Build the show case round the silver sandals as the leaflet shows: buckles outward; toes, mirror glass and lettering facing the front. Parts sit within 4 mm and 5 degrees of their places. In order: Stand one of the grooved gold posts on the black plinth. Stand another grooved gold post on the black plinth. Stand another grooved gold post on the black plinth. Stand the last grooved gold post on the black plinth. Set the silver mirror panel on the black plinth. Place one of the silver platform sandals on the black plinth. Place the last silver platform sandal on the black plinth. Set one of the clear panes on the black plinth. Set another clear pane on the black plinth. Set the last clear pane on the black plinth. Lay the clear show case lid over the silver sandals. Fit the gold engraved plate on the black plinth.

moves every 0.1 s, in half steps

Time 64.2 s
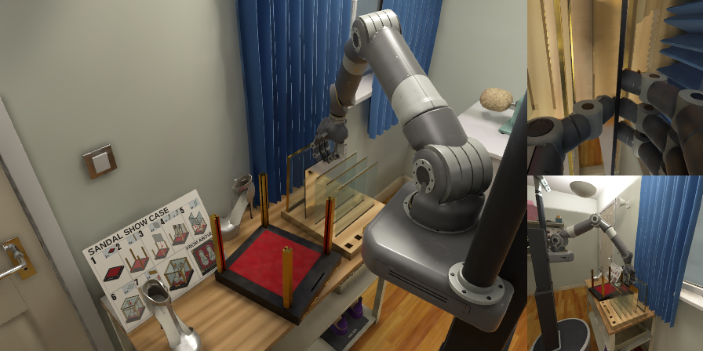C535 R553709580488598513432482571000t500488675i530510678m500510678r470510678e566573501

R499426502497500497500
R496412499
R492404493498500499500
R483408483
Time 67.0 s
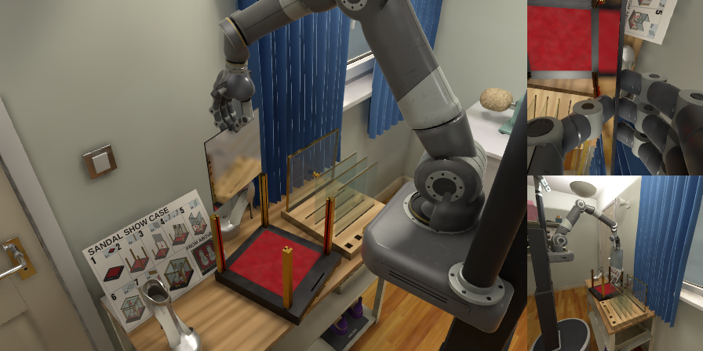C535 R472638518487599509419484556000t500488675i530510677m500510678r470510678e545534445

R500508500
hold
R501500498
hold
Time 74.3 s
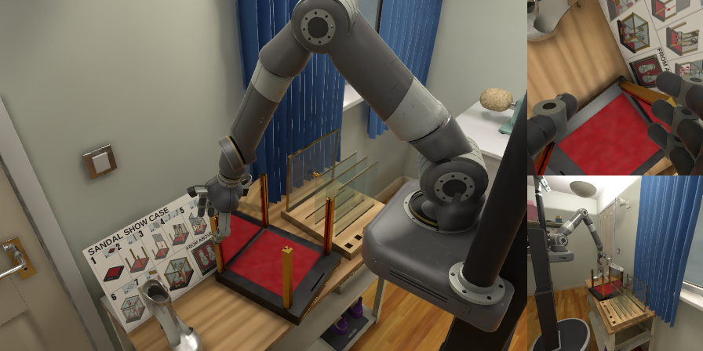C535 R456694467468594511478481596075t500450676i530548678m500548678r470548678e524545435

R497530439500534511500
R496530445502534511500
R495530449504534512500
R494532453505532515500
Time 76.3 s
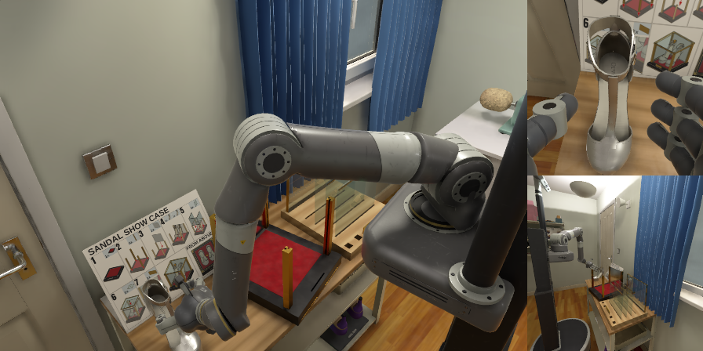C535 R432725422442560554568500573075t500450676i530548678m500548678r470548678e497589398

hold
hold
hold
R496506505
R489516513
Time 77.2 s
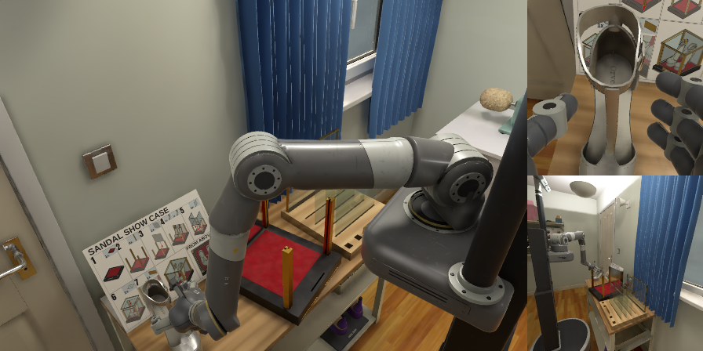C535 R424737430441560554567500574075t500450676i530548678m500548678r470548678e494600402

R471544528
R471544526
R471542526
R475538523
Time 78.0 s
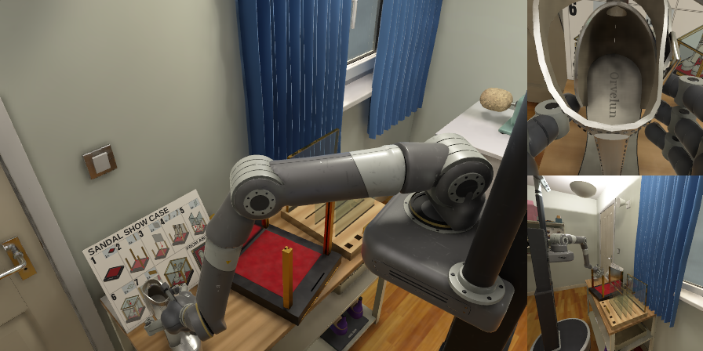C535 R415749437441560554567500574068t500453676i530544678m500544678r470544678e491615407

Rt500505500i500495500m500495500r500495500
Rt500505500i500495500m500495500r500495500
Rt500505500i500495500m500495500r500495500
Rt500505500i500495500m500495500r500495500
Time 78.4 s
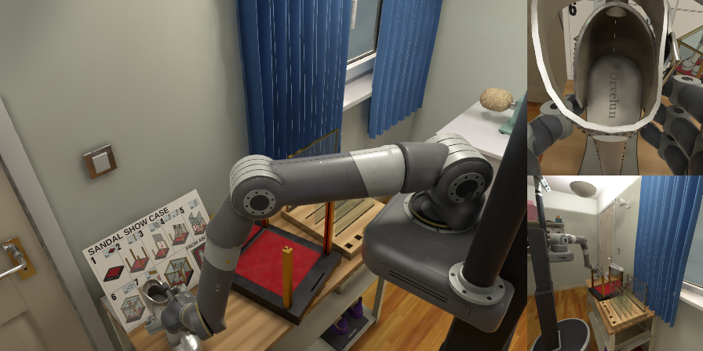C535 R415749438441560554567500574058t500458676i530539678m500539678r470539678e491615408

Rt500506500i500495500m500495500r500495500
Rt500501500i500495500m500495500r500495500
Ri500499500m500499500r500494500
Rt500502500r500499500
Rt500511498i500496499m500496499r500497499
Rt500520495i500491498m500491498r500493498
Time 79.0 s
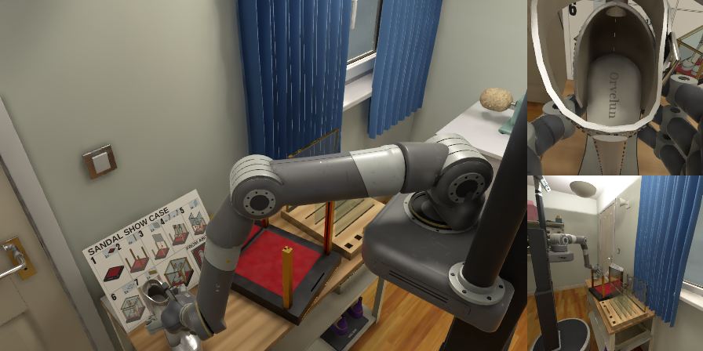C535 R415749438441560553567500574053t500459676i530537678m500536678r470535678e491615408

Rt500525493i500488497m500488497r500489497
Ri500488497m500488497r500488497
Ri500487497m500487497r500488497
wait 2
R500494500
R503486499
R504464501
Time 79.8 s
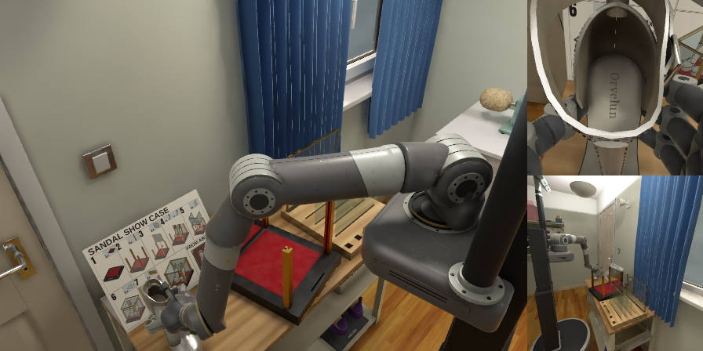C535 R415748438441560554567500574051t500461676i530536678m500535678r470534678e491614407

R506442502
R511420506
R519406511
R527400518498498499500
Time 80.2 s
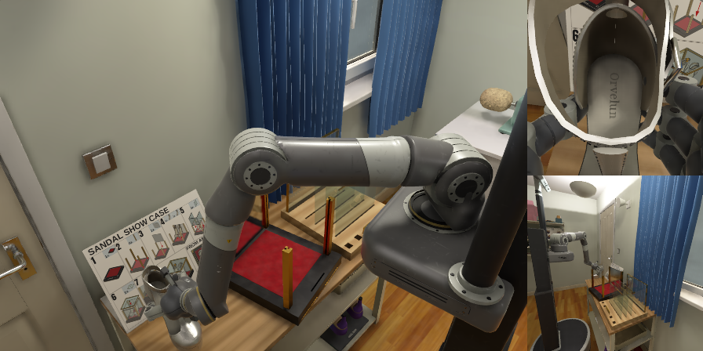C535 R418732439440560553566500575051t500461676i530536677m500535678r470535678e493598408

R534402523
R540406530
R544410531501500498500e535408528
R550416537
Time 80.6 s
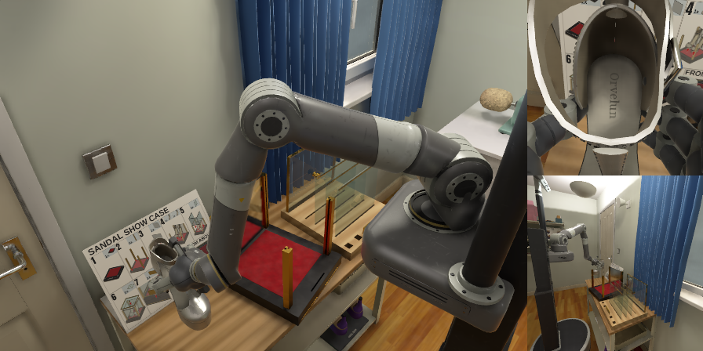C535 R427712444439560552565500576051t500461676i530536677m500535678r470534678e500576413

R557422542499498497500
R564434547
R569444551
R573458556500498500500
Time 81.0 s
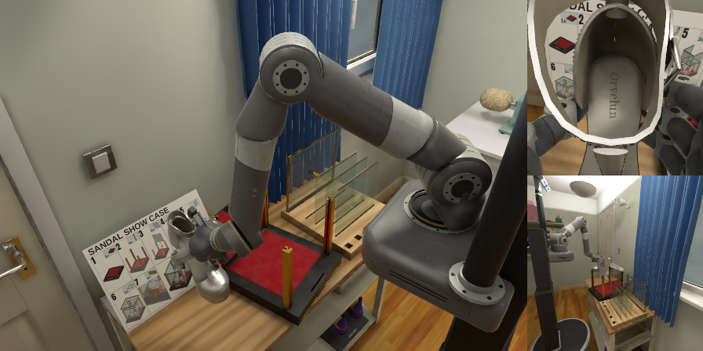C535 R441697454439561551564500577051t500461676i530536677m500535678r470534678e509560420

R577470562
R580486565499498497500
R580498567499498497500
R578510567498498499500
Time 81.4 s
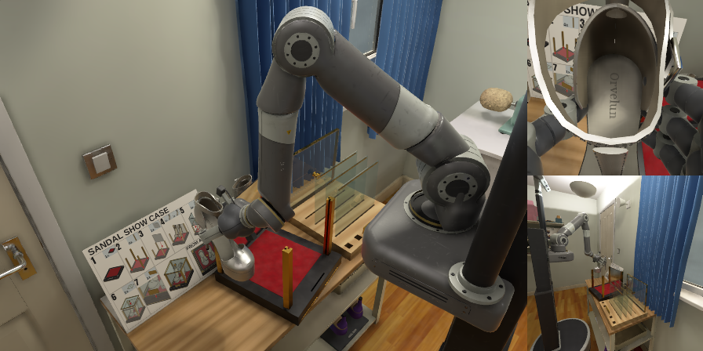C535 R458693469438561550563500578051t500461676i530536677m500535678r470535678e516553432

R576520566498498499500
R573530567499498497500
R569534568499496497500
R565540568
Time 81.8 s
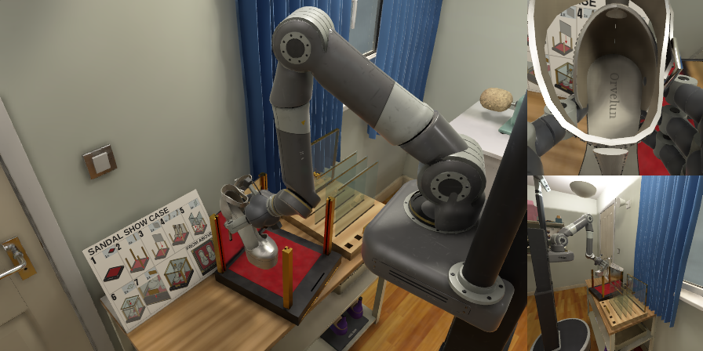C535 R474699483437561548561500580051t500461676i530536677m500535678r470535678e517558448

R564544570500498500500e501548575
R560548569498498499500e504554572
R556552567498498499500e508554573
R553554570499496497500e514558573
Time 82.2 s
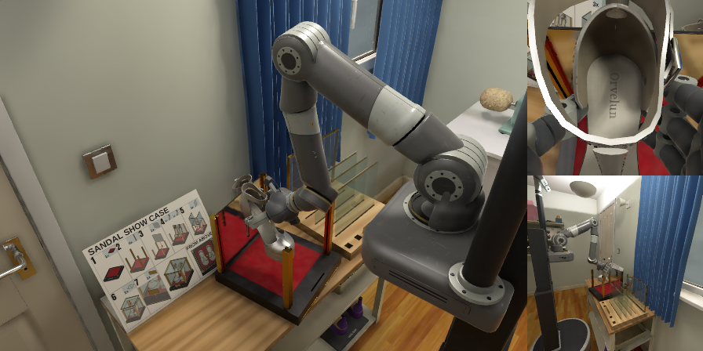C535 R487711499436561547559500580051t500461676i530536677m500535678r470535678e517570465

R549554571e516558567
R542554566499498497500e516558557
R535554557e513558547
R524552540e510554538
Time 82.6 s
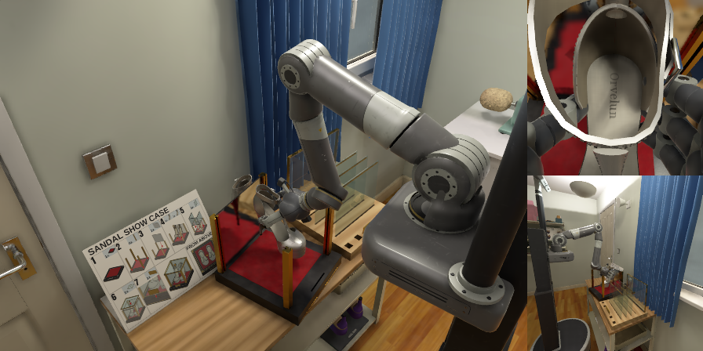C535 R497723514436562545557500582051t500461676i530536677m500535678r470535678e521584479

R514550526498498499500e503550527
R507542511
R503530503
R501516498
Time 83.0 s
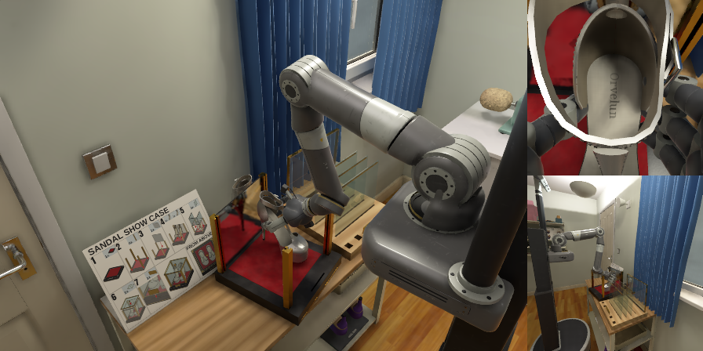C535 R498733517435562544557500582051t500461676i530536677m500535678r470535678e521594484

R501508498
hold
hold
hold
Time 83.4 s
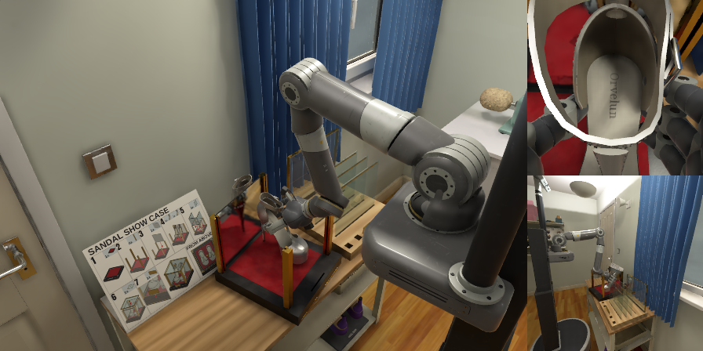C535 R498735517435562544557500582051t500461676i530536677m500535678r470535678e521595484

R502500501499500497500
R502504501
R500508500499500497500
R499512502
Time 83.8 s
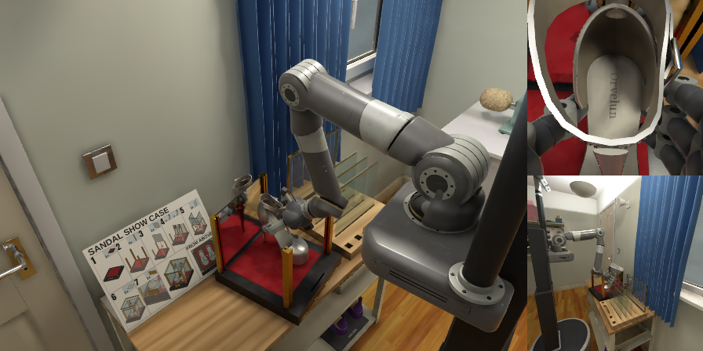C535 R498736517436563544557500582051t500461676i530536677m500535678r470534678e521596484

R501508503
R503504499
hold
hold
hold
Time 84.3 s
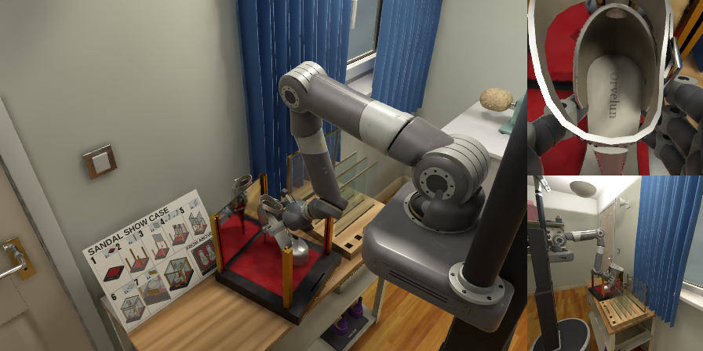C535 R499737518436563544557500582051t500461676i530536677m500535678r470534678e521598484

R500500500t500512498i500494500m500494499r500493499
Rt500501500i500499500m500499500r500499500
Rt500498500i500501500m500501500r500502500
Rt500497500i500502500m500503500r500503500
Rt500497500i500504500m500504500r500504500
Rt500493500i500508500m500508500r500509500
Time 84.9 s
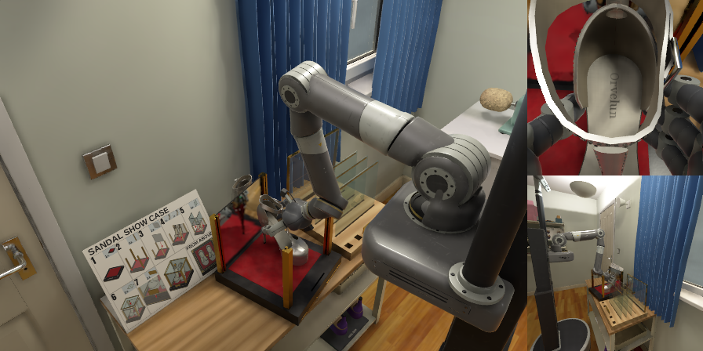C535 R498737518436563544557500582058t500458676i530539678m500539678r470538679e521597484

Rt500492500i500509500m500509500r500510500
hold
hold
hold
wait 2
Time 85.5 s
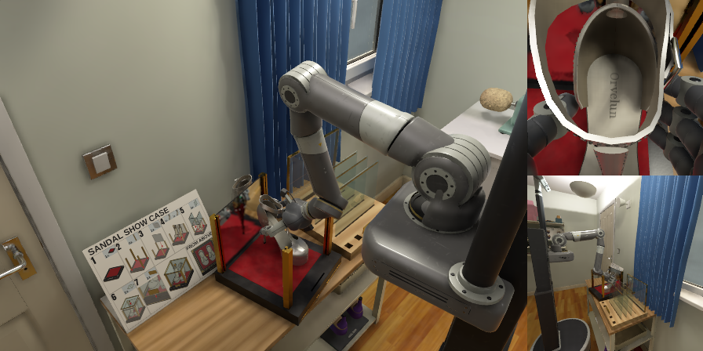C535 R499737518436563544557500582073t500451676i530547678m500547678r470547678e521597484

R506498496
R514492490
R526478480e504484499
R536464471e509472499
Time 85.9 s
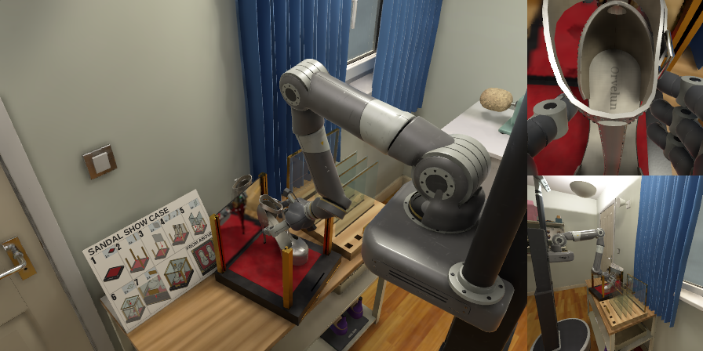C535 R502735515436563544557500582073t500450676i530547678m500547678r470547678e521596484

R535446468e517454500
R532430471t500504500i500496500m500496500r500496500e518438492
R525422477t500512500i500488500m500488500r500488500e517426483
R519418482502498501500i500488500m500488500r500488500e518418475
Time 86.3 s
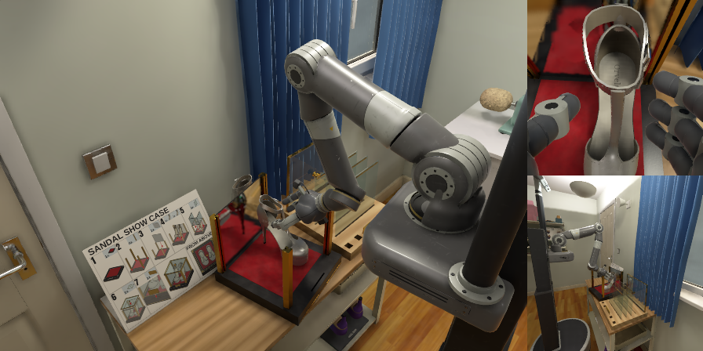C535 R509721509436563544557500582066t500454676i530543678m500543678r470543679e525582482

R510410497505492498500t500512500i500488500m500488500r500488500e522410463
R502406513508486495500t500513500i500488500m500488500r500487500e521400448
R494402528512482491500t500513500i500488500m500488500r500487500e525398437
R488400534513478488500t500503499i500499500m500498500r500498499e532400429
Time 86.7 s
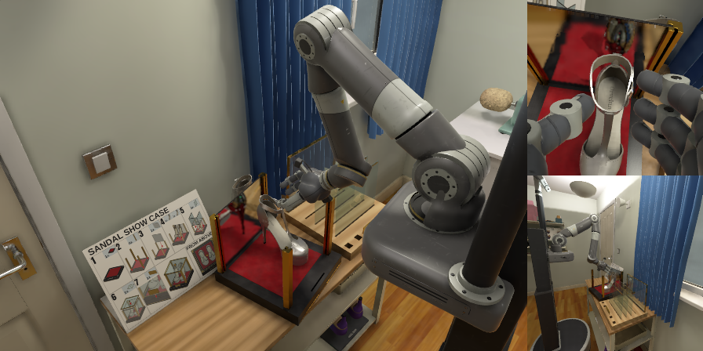C535 R510700511435563542549492587036t500469676i530528678m500528678r470527679e530561471

R483400534516474487500t500510497i500495499m500495499r500494498e537406428
R479404533516472487500t500503500i500499500m500499500r500498500e541420430
R476412532516472487500t500510498i500494499m500494499r500493499
R473420526516472485500t500515495i500492498m500491498r500491498
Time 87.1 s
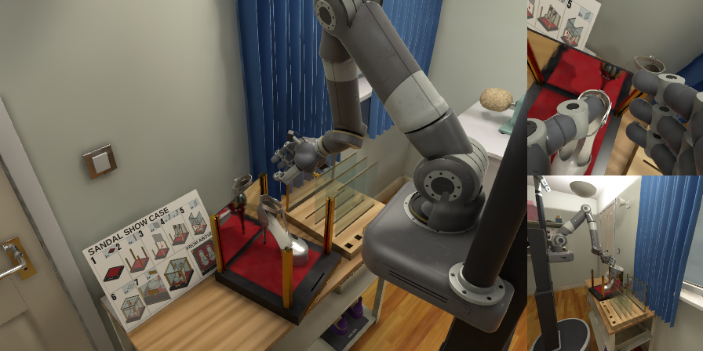C535 R505679518434566536528477593026t500475675i530524678m500524678r470523678e539542456

R473432522516470485500t500501500i500499500m500499500r500499500
R470442519514470484500t500495502i500501501m500501501r500503501
R469452516514470484500e514478469
R468462512514470484500
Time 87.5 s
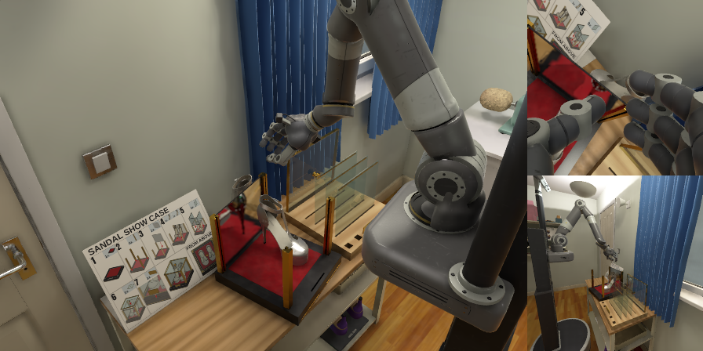C535 R499665522434570529502464593022t500477675i530522678m500522678r470522678e545535447

R467470509512468483500
R467476509512468483500
R468484507512470485500
R466490505512468485500
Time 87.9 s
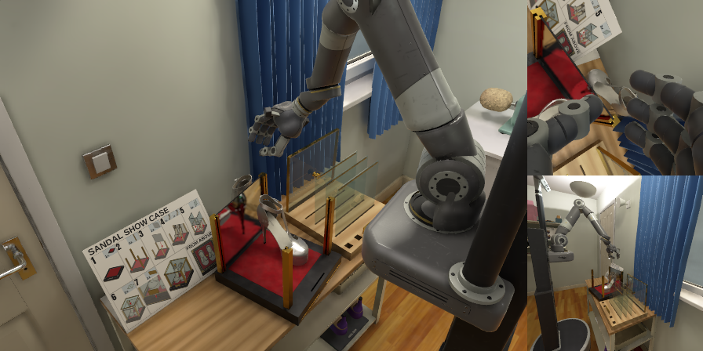C535 R493660523437575521478457588024t500475676i530523678m500522678r470522678e544534444

R466496505510468484500
R466502505510468484500
R468508505512468485500
R468512505512468485500e463526503
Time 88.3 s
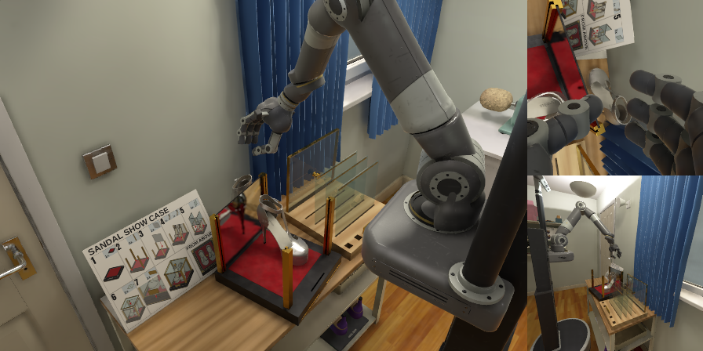C535 R485660524443582511449454573024t500475676i530523678m500522678r470522678e539537445

R468516505509468486500
R468520505509468486500
R471522509509468486500
R471524509509468486500
